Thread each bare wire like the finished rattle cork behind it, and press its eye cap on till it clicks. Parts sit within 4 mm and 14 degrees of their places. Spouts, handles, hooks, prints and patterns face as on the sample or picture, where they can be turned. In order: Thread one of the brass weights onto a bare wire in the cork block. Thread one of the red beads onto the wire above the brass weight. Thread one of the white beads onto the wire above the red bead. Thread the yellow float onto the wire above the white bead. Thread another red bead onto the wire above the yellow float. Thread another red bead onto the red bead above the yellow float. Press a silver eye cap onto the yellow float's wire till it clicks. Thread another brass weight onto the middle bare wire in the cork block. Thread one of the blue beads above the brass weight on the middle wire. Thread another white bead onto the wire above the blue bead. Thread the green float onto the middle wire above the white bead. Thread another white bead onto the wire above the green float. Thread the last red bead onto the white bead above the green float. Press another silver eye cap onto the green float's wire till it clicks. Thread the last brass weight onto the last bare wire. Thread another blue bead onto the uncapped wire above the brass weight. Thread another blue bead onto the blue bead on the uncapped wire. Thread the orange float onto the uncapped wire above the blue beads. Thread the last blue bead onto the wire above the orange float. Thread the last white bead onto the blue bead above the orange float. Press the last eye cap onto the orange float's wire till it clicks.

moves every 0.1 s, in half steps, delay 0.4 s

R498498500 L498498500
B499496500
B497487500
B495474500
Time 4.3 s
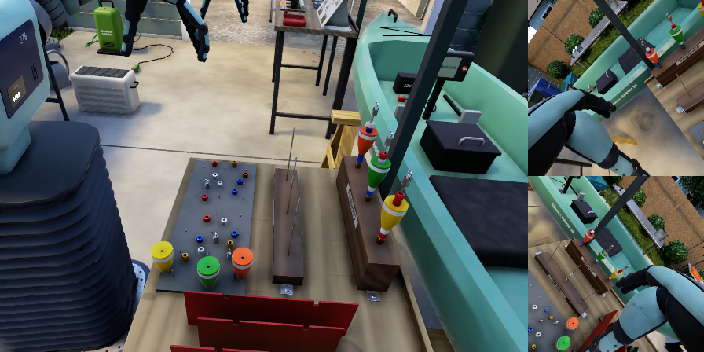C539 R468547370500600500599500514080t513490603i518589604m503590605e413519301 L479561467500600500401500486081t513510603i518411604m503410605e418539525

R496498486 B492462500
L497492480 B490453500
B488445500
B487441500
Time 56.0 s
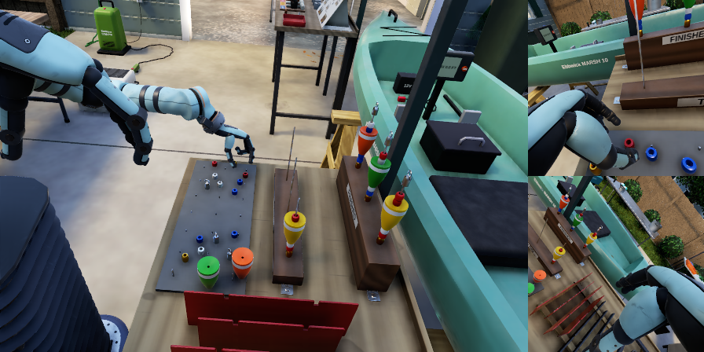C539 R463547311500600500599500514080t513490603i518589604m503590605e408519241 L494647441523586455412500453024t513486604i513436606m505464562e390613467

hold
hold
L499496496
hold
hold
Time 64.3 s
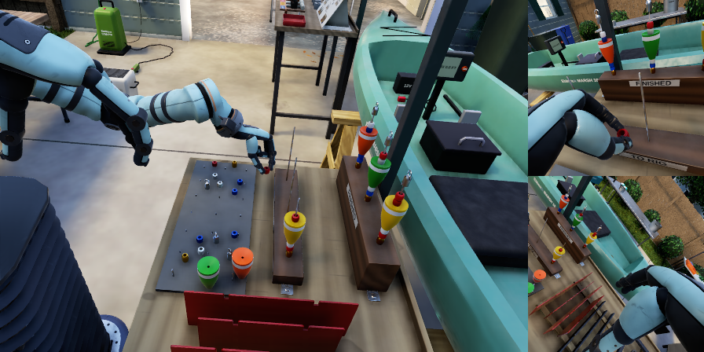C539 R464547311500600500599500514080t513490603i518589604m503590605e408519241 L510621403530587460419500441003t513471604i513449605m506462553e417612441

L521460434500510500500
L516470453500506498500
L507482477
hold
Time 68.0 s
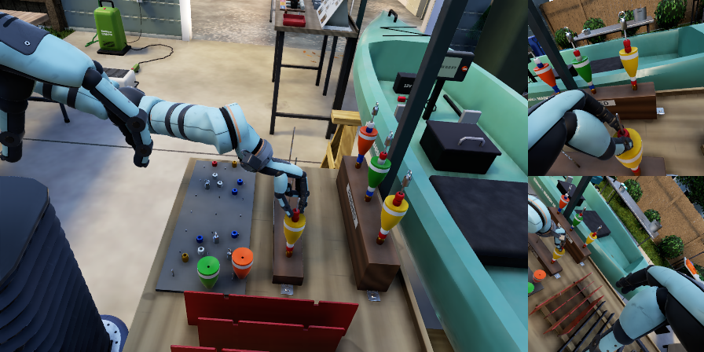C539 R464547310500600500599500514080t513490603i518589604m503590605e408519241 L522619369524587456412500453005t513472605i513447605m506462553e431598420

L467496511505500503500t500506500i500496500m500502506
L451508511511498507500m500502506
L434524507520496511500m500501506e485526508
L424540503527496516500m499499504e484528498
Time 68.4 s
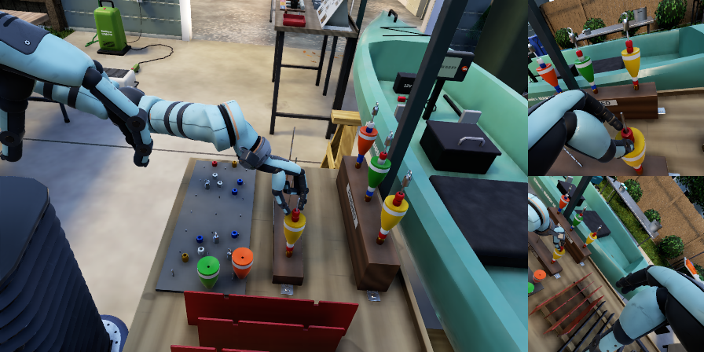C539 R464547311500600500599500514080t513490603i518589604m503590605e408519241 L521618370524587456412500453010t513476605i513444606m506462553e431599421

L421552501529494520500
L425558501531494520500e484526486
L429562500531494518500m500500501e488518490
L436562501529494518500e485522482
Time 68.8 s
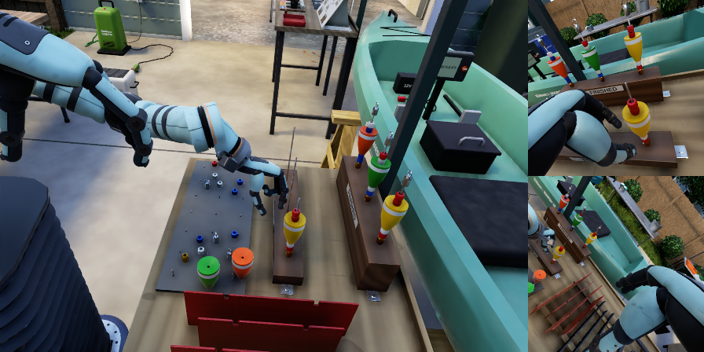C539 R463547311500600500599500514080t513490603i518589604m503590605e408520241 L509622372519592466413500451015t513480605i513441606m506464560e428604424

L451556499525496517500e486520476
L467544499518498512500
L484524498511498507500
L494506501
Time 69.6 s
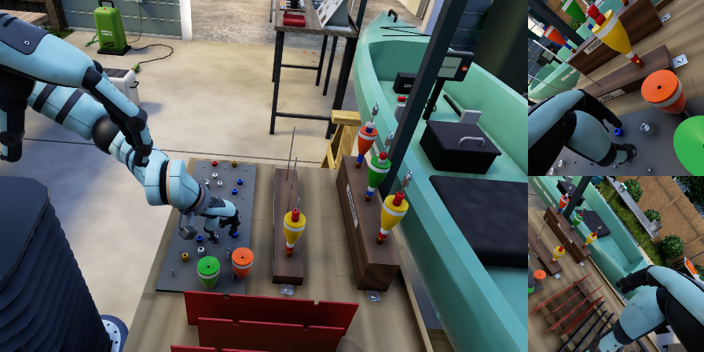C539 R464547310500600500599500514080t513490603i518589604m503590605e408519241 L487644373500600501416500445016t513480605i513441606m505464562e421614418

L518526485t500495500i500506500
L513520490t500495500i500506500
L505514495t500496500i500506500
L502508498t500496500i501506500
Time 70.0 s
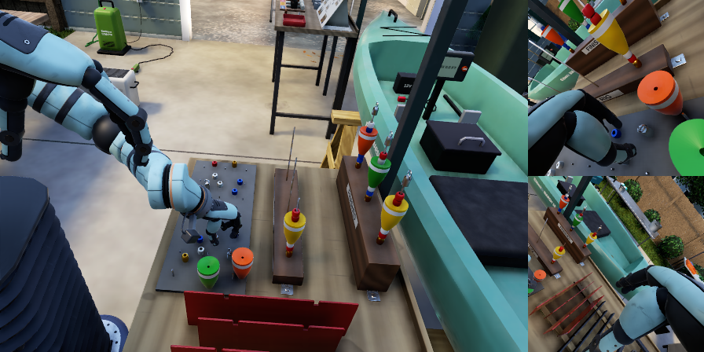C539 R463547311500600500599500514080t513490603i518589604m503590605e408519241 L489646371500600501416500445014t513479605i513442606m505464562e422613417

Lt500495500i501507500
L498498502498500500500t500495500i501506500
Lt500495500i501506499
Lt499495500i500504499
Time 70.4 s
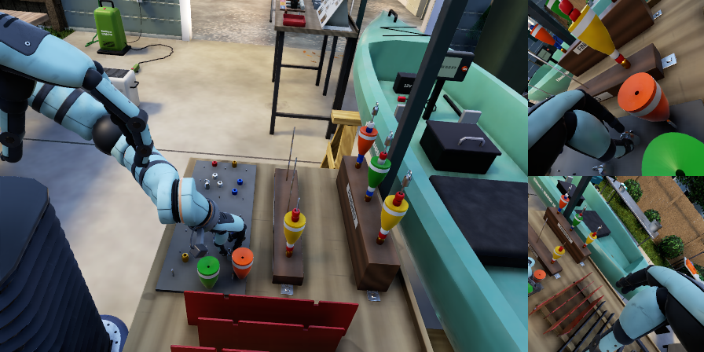C539 R464547310500600500599500514080t513490603i518589604m503590605e408519241 L492651369500600501416500445004t513474605i513450606m505463562e423612414

Lt500497499i500505499
Lt501493497i501508497m500500498
Lt501494497m500500497
Lt501492497i502508497
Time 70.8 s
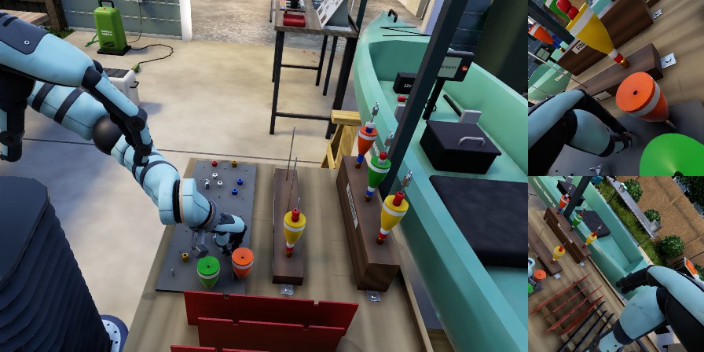C539 R463547311500600500599500514080t513490603i518589604m503590605e408519241 L492651369500600500416500445000t513469605i514456606m505463562e423611414

L498494500m500500497
L498488500
L498480502m500500497
L505464503500504500500
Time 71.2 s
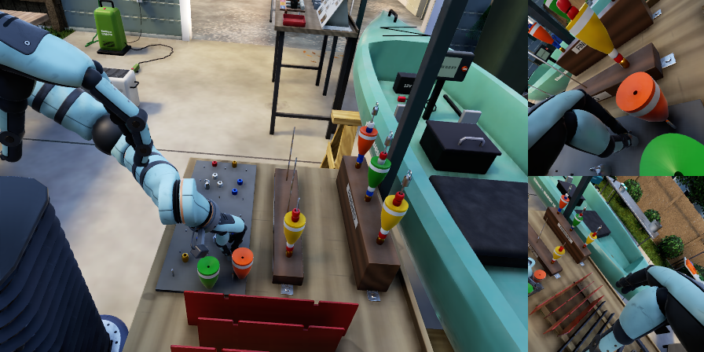C539 R464547311500600500599500514080t513490603i518589604m503590605e408519241 L492652369500600500416500445000t513469604i514458605m505463560e423611414

L510446503500508500500e517478508
L523428503500516500500t501493498i500507497m500500498e526464512
L535412505500524500500e530452514
L543406506500528500500e532442514
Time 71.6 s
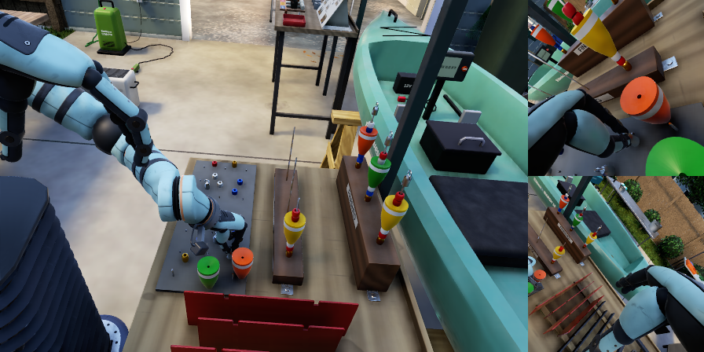C539 R464547311500600500599500514080t513490603i518589604m503590605e408519241 L492649369500600500416500446000t513468604i515458605m505463557e423611414

L549406505500530498500e532434510
L555408506500530498500
L558410508498530500500
L560416508500530500500
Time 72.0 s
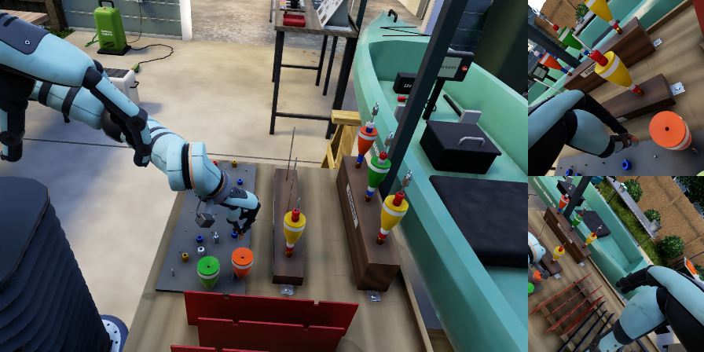C539 R464547311500600500599500514080t513490603i518589604m503590605e408520242 L499632370499600500409500459000t512468604i515458605m505463555e429604416

L560422508500528498500
L549438507500522498500
L537456507500516498500
L519476505
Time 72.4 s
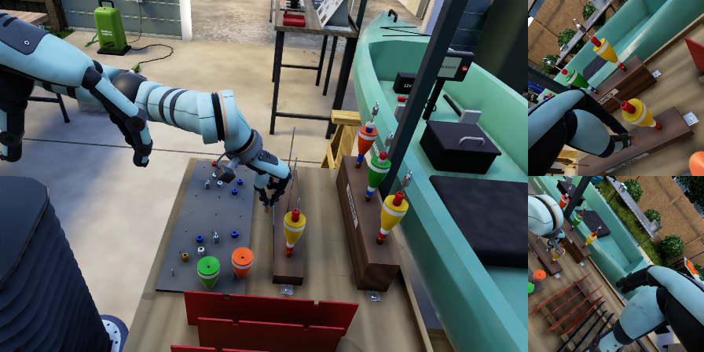C539 R463547311500600500599500514080t513490603i518589604m503590605e408519241 L512613371499600500402499481000t512468604i514458605m505463555e435589417

L505490503500502498500
hold
hold
L498500486
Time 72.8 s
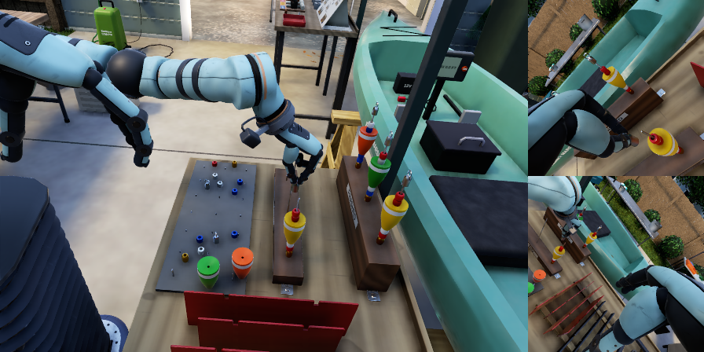C539 R464547311500600500599500514080t513490603i518589604m503590605e408519241 L522602372499600500400499495000t512468604i514458605m505463555e439575412

L503502475
L501504482
L497506494
L496510503t503493498i501507498m500499499
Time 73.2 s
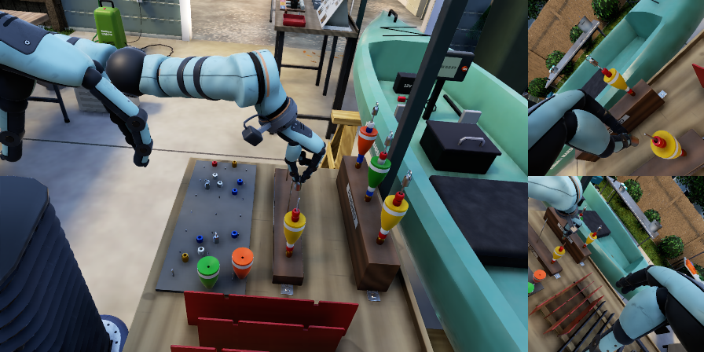C539 R464547311500600500599500514080t513490603i518589604m503590605e408519241 L523601372500600500400500496000t512468604i514458605m505463555e439574412

L495512505
L494512503
L496512503
L496514503
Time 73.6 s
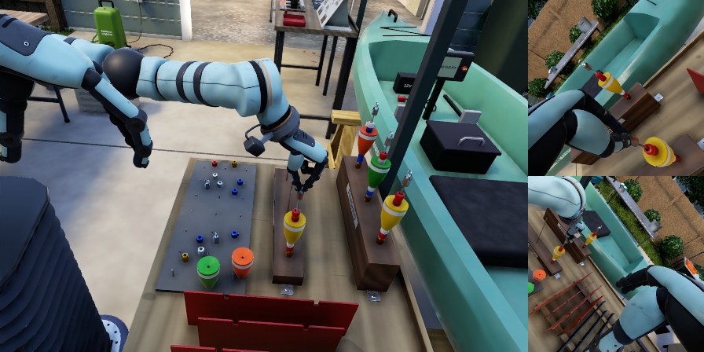C539 R464547310500600500599500514080t513490603i518589604m503590605e408519241 L524603368500600500400500496000t512468604i514458605m505463555e439573408

L498518502
L501526504
L503532506t500492498i501507497
L503532506
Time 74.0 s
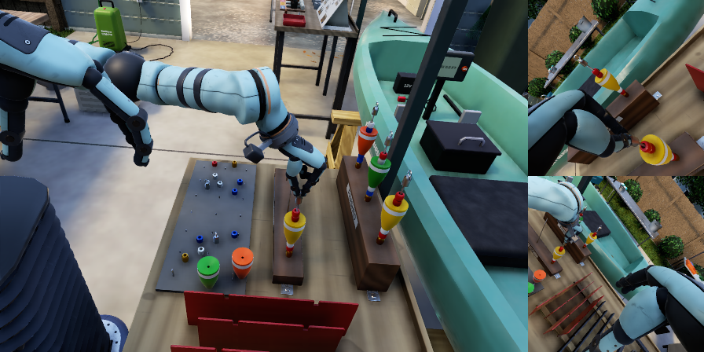C539 R463547311500600500599500514080t513490603i518589604m503590605e408519241 L524606368500600500400500496000t513469604i514458605m505462554e439575408

hold
L501520506
L499508504
L498498502
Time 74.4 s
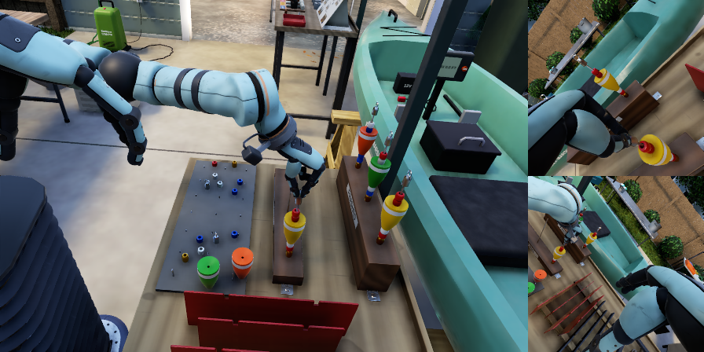C539 R462547310500600500599500514080t513490603i518589604m503590605e408519242 L523607368501600500400501496000t513468604i514458605m505462554e438575407

L496488503
L494488503
hold
hold
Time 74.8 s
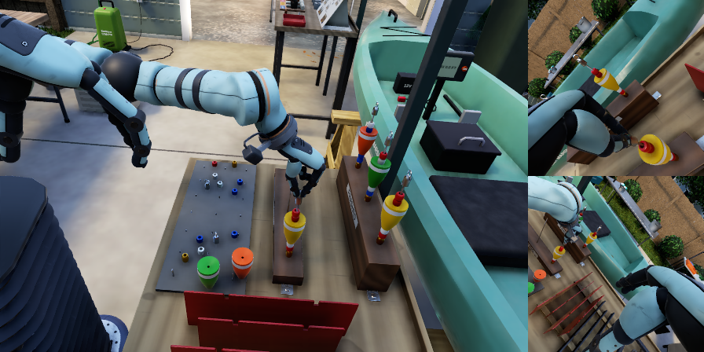C539 R463548310500600500599500514080t513490603i518589604m503590605e408519242 L524607368500600500400500496000t512469605i514458605m505462554e439575407

hold
L496490503t501494498i501505498
L496490503t500498499i500502499
Lt500501500i500499500
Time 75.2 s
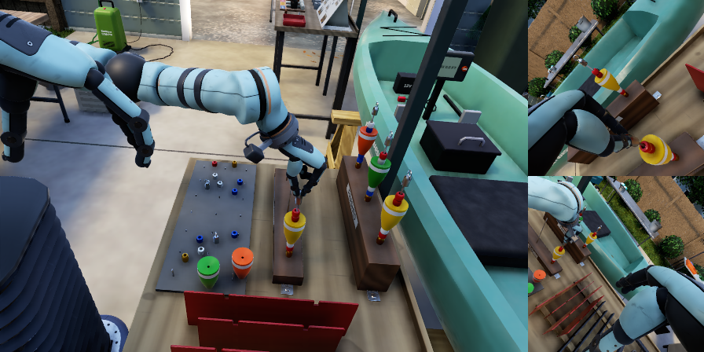C539 R464547310500600500599500514080t513490603i518589604m503590605e408519241 L524606368500600500400500496000t513469605i514459605m505462554e439575408

Lt500501500i500499500
L494494503t500502500i500498500
L495492507t500503500i500498500
L493488511t500505500i499493500m500500501
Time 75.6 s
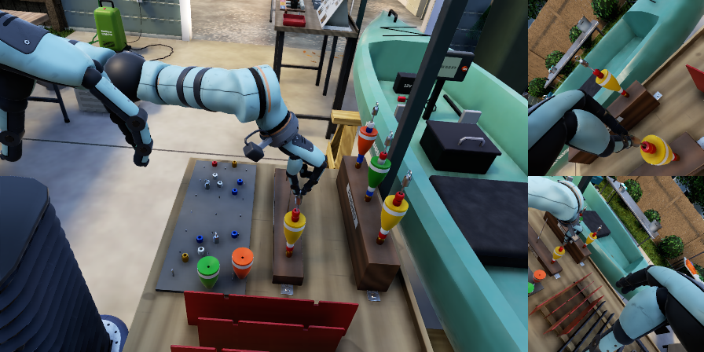C539 R464547311500600500599500514080t513490603i518589604m503590605e408519241 L524605368500600500400500496000t512470605i514458605m505462554e439575408

L488484516498500500500t500509500i498487500m500502503
L469484523496496499500t501513499i499483500m500500503
L449488527493488497500i499486500m500502504e493538562
L426504523487480494500m500500505
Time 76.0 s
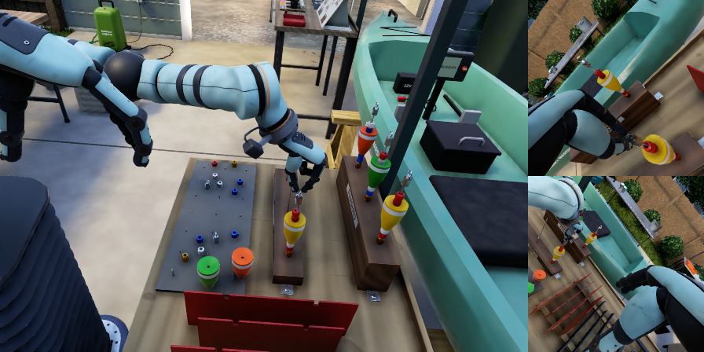C539 R463547310500600500599500514080t513490603i518589604m503590605e408519241 L523604369500600500400500496000t512472605i514456605m505462554e439575409

L409524515483474494500t500502500m500500505
L404540508481470495500
L405552501481470493500
L411558497483470492500
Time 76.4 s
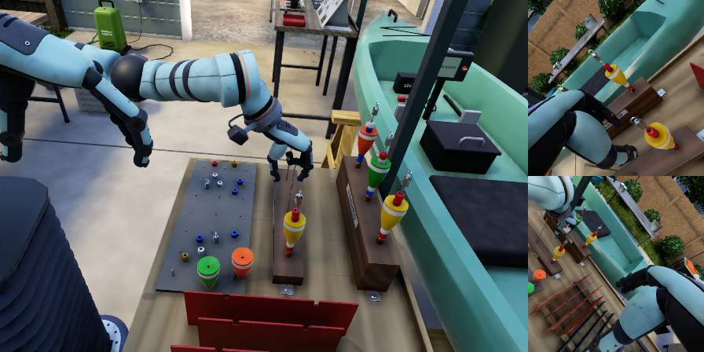C539 R464547311500600500599500514080t513490603i518589604m503590605e408519241 L516602373503600496401502490020t513484604i513438605m505464558e438580418

L415564496483470494500
L419568495481470495500
L420570493481470493500e437574501
L422574491483470492500e435570499
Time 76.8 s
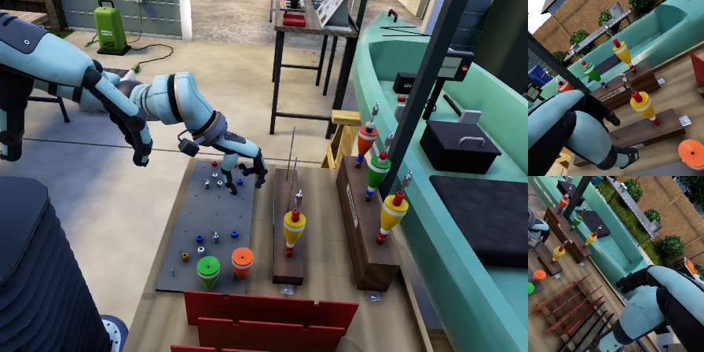C539 R463547311500600500599500514080t513490603i518589604m503590605e408520241 L496611374512598483405506468023t513485604i512436605m505464562e430598429

L426576490483472492500e431566496
L432576491483472492500e431558496
L438574491483472494500e435548495
L452564491485478496500e440540488
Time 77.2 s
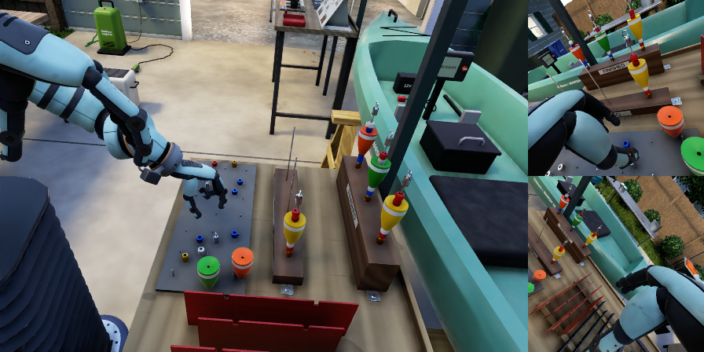C539 R464547311500600500599500514080t513490603i518589604m503590605e408519241 L479627372523594474416505446023t513485604i512436605m505464562e417616431

L469548494489484495500e449532485
L484526498e472516490
hold
L500498500500500500500
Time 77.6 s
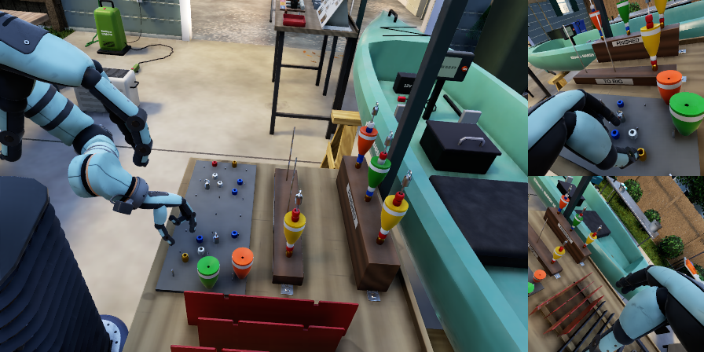C539 R463547311500600500599500514080t513490603i518589604m503590605e408520241 L465643370534588468429501430023t513485604i512436605m505464562e402629430

hold
L500498502t499497500i500502500
L510508497t499494500i500504500
L521520491t500495500i500504500
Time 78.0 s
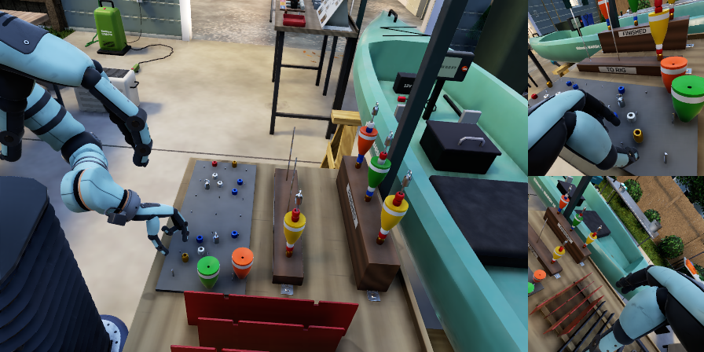C539 R463547311500600500599500514080t513490603i518589604m503590605e408519242 L463648369537587466433500426023t513485604i512436605m505464562e394634428

L521522493t500495500i500504500
L514520496t500496500i500504500
L506514499t500496500i500504500e495504491
L502506500t500496500i500504500e488508490
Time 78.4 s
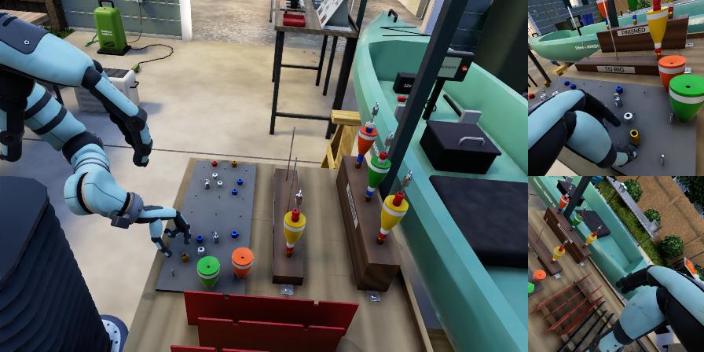C539 R463547311500600500599500514080t513490603i518589604m503590605e408519242 L465650368537587467433500426018t512482604i513439605m505464562e395633428

Lt500496500i500504500
Lt500496500i500504500
Lt500496500i500504500
Lt500496500i500504500
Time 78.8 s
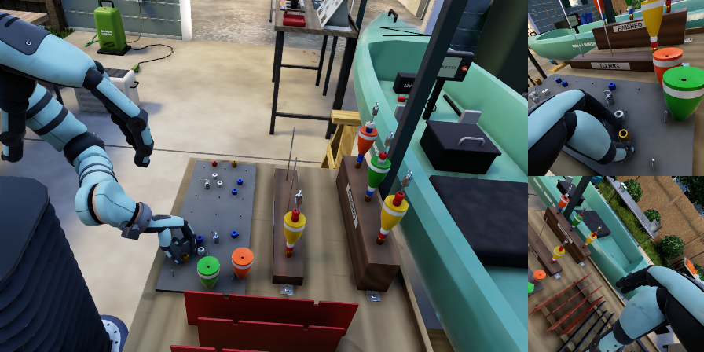C539 R464547311500600500599500514080t513490603i518589604m503590605e408519242 L468655367537587467433500426011t513477604i513443605m505464562e397633426

Lt500496500i501505500
Lt500498499i500502499
Lt500494498i501506498m500500499
Lt501490496i502509496m500500497
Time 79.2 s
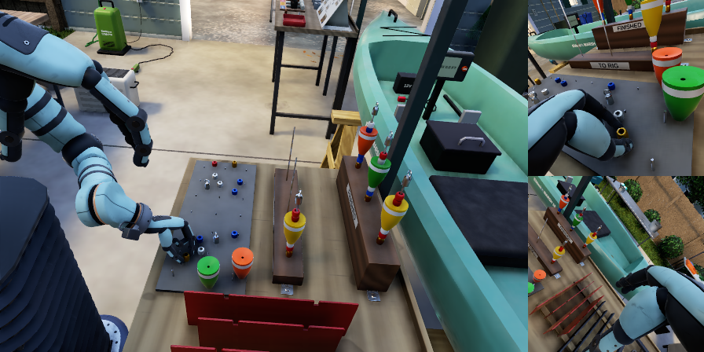C539 R464547311500600500599500514080t513490603i518589604m503590605e408519241 L468655367537587466433500426005t513473605i513447605m505464562e396633426

Li502509497
L498490502t500490497i501509497m500500497
L501480504t501490497m500500497
L509466509
